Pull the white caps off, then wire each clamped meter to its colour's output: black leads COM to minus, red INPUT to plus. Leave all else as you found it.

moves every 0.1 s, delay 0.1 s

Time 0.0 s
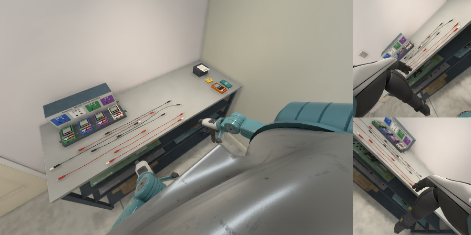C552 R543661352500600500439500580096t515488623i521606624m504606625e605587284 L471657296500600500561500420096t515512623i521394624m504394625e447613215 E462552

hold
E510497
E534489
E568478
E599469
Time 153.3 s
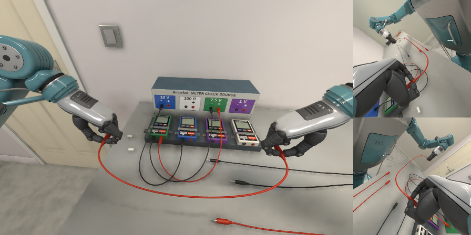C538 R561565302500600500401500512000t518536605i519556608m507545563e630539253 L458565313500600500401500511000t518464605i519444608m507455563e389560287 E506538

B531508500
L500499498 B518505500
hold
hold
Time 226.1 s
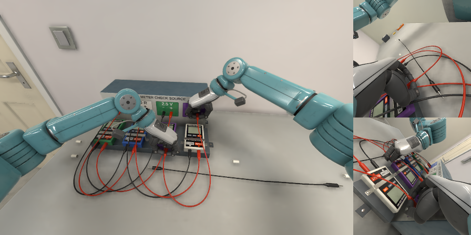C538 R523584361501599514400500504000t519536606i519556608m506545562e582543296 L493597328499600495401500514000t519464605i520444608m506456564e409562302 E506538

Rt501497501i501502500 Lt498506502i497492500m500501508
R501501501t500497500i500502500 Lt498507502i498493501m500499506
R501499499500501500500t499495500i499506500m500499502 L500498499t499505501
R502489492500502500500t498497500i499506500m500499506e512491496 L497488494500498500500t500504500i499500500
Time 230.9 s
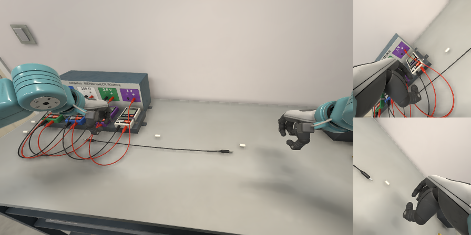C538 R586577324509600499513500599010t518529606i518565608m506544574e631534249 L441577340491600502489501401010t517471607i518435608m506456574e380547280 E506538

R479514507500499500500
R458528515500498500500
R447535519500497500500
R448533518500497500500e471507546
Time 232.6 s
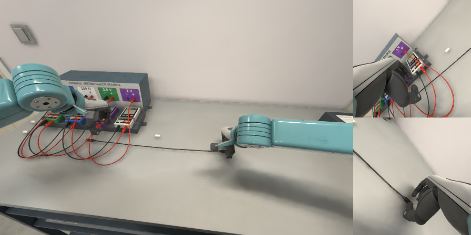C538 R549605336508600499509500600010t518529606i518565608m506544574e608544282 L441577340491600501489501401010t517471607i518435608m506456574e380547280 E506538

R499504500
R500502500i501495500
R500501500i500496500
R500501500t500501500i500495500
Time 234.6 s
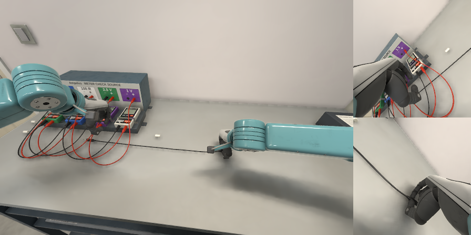C538 R549605336508600499510500600000t518536605i520556608m506544564e610543281 L441577341491600502489501401010t517471607i518435608m506456574e381547281 E506538

R533485490e526490476 L514508502
R543492487e532496467 L518511504500502500500
R549497485500501500500e534499460 L520512505500502500500
R552498484e532500455 L521512505500502500500
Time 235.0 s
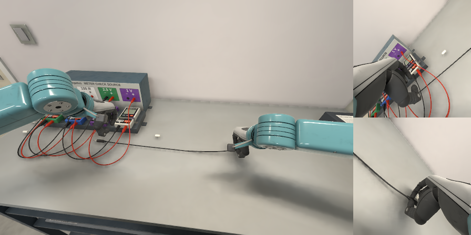C538 R564600331508600499510500600000t518536605i520555608m506545563e622541268 L447581342491600502487501401010t517471607i518435608m506456574e384549286 E506538

R553500483e529501452 L522513504500502500500
R553501483e524501452 L522513504500502500500
R551500484500501499500 L520512505500502500500
R541499487 L516510504500502500500
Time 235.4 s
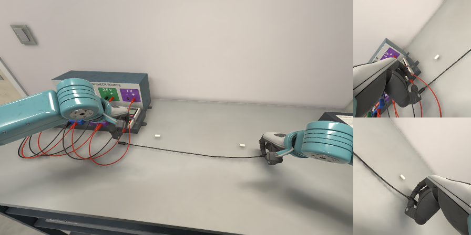C538 R586600324509600499511500599000t518536605i520555608m506545563e633541247 L457586344491600502484500401010t517471607i518435608m506456574e391553291 E506538

R528499491 L512507502
R515500496 L506504501
R506501499
L500500500
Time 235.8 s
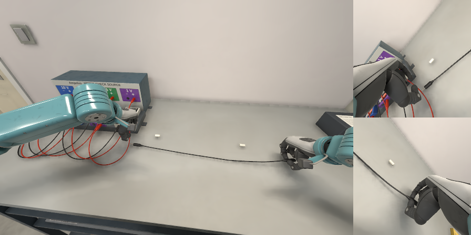C538 R596600320509600499511500599000t518536605i520555608m506545563e635542239 L461589345491600502483500402010t517471607i518435608m506456574e393554293 E506538

hold
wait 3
R499500500 L499500501
hold
R499500501
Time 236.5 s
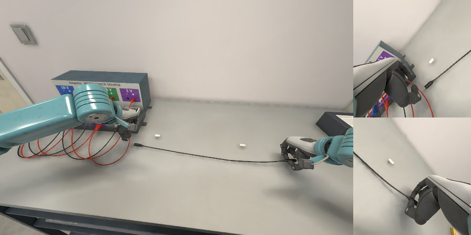C538 R596600320509600499512500599000t518536605i520555608m506545563e635542240 L461589345491600502483500402010t517471607i518435608m506456574e393554293 E506538

hold
R500500500
hold
L500504500500501500500
L499520502500502501500
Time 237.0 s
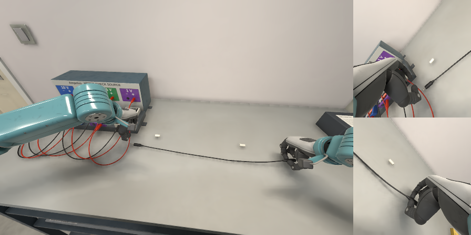C538 R596600321509600499512500599000t518536605i520555608m506545563e635542240 L461589345492600502482500402010t517471607i518435608m506456574e393554293 E506538

L497533504499503501500
L498525503
hold
hold
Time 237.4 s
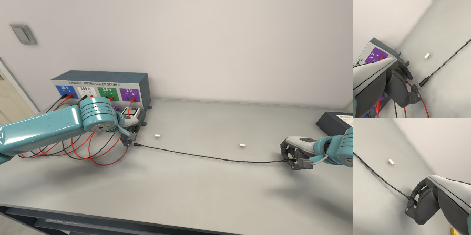C538 R596600321509600499512500599000t518536605i520555608m506545563e635542240 L460598346491600501480499402010t517471607i518435608m506456574e392558292 E506538

hold
L508509498501501499500
L515517497
L514519497
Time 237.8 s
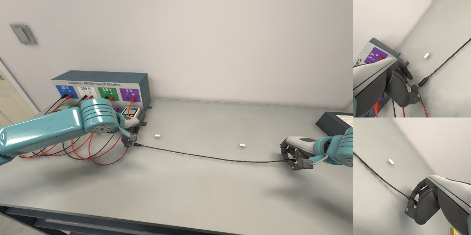C538 R596600321509600499512500599000t518536605i520555608m506545563e635542240 L462601345491600502479500402010t517471607i518435608m506456574e394560292 E506538

Rt503512495i502487491 L509515499t500498500i500503500
L503509499t500495500i500505500
L501504499i500506500
L500502500i501506500
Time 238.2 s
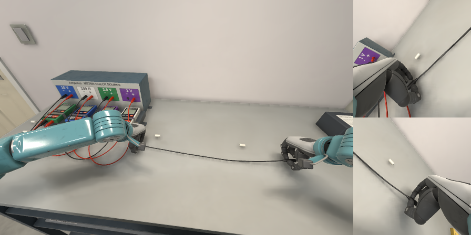C538 R596600321509600499512500599000t519536606i519555607m506545563e635542240 L465606345491600502479500402006t517468607i518438608m506456574e395563293 E506538

hold
Lt500499500
Lt500500499i500503499
Lt501495496i501507496m500500497
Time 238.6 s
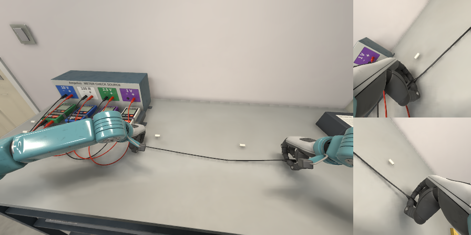C538 R596600321509600499512500599000t520536606i519555607m506545563e635542240 L465606345492600502479500402002t517466607i519442608m506456574e395563293 E506538

L500502500t501489493i502512492
Lt502487493i503512492m500500497
Lt502486494i502513493m500500497
Lt502487494m500500497
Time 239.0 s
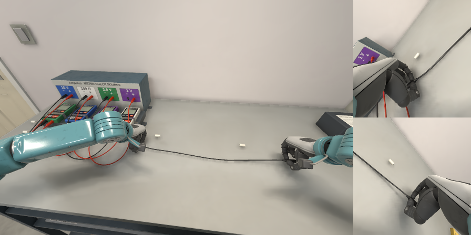C538 R596600321509600499512500599000t520536606i519555607m506545563e635542240 L465607345492600502479500402000t518465605i520444607m506456571e395563293 E506538

Lm500500497
Lm500500497
hold
R500498500 L500498500m500500497
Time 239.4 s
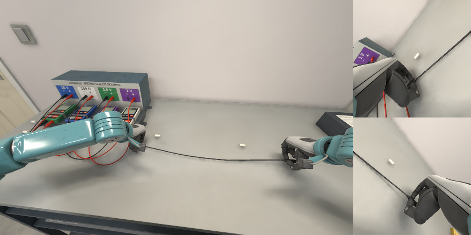C538 R596600321509600499512500599000t520536606i519555607m506545563e635542240 L465606345492600502479500402000t518465605i519444608m507456567e395563293 E506538

R499487500 L501483500e500489503
R497475501 L502465500i503514491m500500497e501482506
R496469500500498500500 L502457498500502500500e500480506
R494470499499495500500 L502459496500505500500e499482504
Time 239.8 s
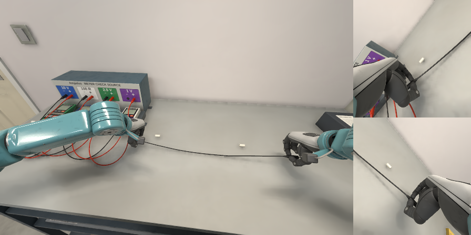C538 R595591321509600499511500599000t520536606i519555607m506545563e635540240 L466595344492600502478500403000t518465605i519445608m507456564e396557295 E506538

R492474496499490501500 L500465493500509500500m500499499
R488477493499485501500 L499470489499514500500
R484481490499479501500 L497477485498520499500
R480484489499474501500 L496482482498525499500
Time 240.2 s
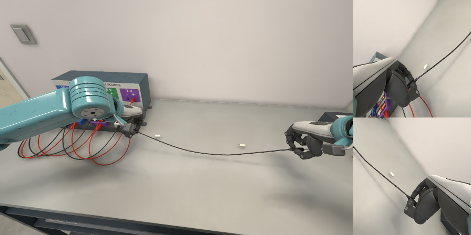C538 R590581318508600500489501599000t520536606i519555607m506545563e635538237 L466582340493600503459500409000t518465605i519445608m507455563e392551293 E506538

R478487488499470502500 L495486480498528499500
R478487488499469502500 L495487479498529499500
R478487488498469502500 L496487479498529499500
R477487487498469502500 L495488479498529499500
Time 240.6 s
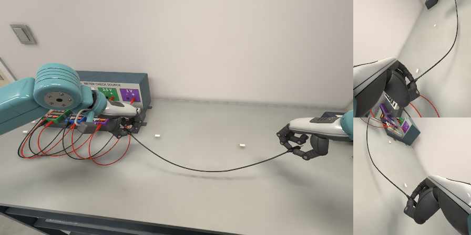C538 R581576313506600501448502585000t520536606i519555607m506545563e635537236 L464576331495600503425498433000t518465605i519445608m507455563e385549286 E506538

R477488487499468502500t500512494 L495488479498529499500
R478488487499468502500e497493512 L495487479498530499500
R478487487498469501500 L495487479498530499500
R478487487498469501500 L495488479498529499500
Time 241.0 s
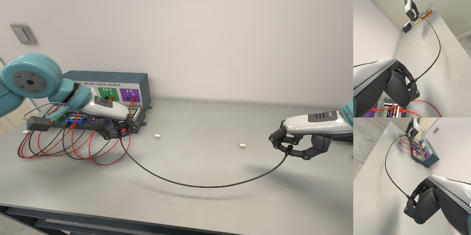C538 R571570308503600501415502553000t520536606i519555607m506545563e634535241 L462571322498600503404499471000t518465605i519445608m507455563e382548282 E506538

R478488488498470502500 L496488480498528499500e500496501
R480489489499472502500 L496489481498526499500
R486492492499479501500 L497491486498520499500
R491495495499487501500 L498495491499513500500
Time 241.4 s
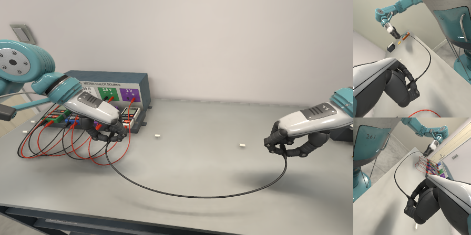C538 R563566303501600501401501517000t520536606i519555607m506545563e631533249 L460566314500600501400500507000t518465606i519445608m507455563e382547283 E506538

R496498497499494500500 L499498496499506500500
R499499499
R500499500500500500500
L500500500
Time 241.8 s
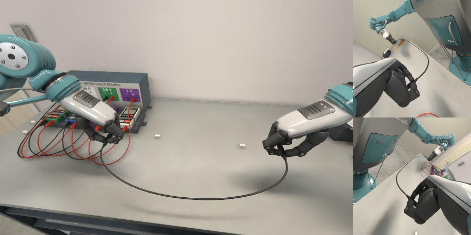C538 R562565302500600500401500511000t519536606i519555607m506545563e631533251 L460565313500600500401500512000t518465606i519445608m507455563e383547284 E506538

hold
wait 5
Rt499512494i503487490
hold
B501504500
